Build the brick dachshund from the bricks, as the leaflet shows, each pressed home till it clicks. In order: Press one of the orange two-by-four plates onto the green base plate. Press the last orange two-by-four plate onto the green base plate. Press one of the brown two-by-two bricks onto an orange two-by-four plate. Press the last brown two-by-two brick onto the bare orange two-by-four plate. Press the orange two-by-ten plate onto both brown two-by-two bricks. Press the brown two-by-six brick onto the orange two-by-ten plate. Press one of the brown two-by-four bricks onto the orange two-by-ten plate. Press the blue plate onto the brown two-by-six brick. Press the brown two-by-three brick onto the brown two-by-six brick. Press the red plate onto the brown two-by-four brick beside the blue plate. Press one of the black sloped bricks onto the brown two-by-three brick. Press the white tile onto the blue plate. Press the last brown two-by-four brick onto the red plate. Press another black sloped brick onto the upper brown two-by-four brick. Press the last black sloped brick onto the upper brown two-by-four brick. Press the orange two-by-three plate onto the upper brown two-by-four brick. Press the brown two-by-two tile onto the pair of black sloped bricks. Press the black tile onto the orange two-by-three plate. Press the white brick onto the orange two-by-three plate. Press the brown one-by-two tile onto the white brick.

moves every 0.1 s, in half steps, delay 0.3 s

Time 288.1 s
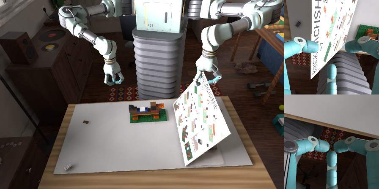C543 R450675464500600500403500525010t500487633i511507633m489507633e397590503 L575645420499600500430500428048t500532633i527484633m472484633e634579459

L610598484499460498500
L588622513499460498500
L563636545499462498500
L541640567499464498500
L523638584499466498500
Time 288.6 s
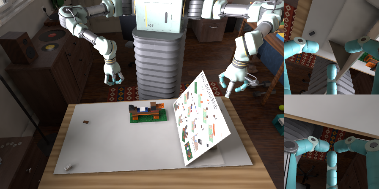C543 R450675464500600500403500525010t500487633i511507633m489507633e397590503 L600659411500600501454500411048t500532633i527484633m472484633e643587466

L510636591498466501500
L502632597498468501500
L498628597498470501500
L496618593500474500500
L494608583500478500500
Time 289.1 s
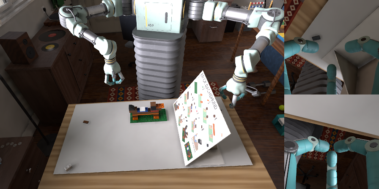C543 R450675464500600500403500525010t500487633i511507633m489507633e397590503 L607687427500600500478500402048t500532633i527484633m472484633e649598474

L493594566500484500500
L493582551500488500500
L495566530500492500500
L498550516
L499530507
